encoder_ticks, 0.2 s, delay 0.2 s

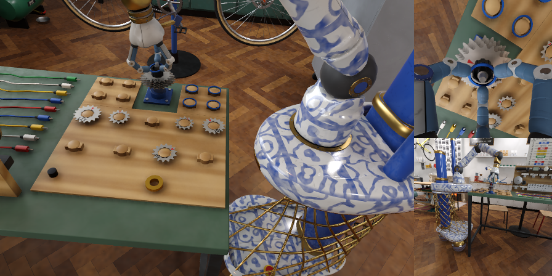R joints -3 40 -42 88 18 68 -120, 479 -230 963, -18 -6 -98, 18 98 -9, 36, tips 0 -27 133, 22 13 132, -22 13 132. Torso joints 530. Base. Camera 460 484 1401, -15 -69 -71, -99 13 8
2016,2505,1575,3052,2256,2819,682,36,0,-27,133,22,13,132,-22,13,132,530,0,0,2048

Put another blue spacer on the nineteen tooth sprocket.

2022,2480,1580,3090,2269,2781,663,21,0,-22,130,16,9,129,-15,9,129,530,0,0,2048
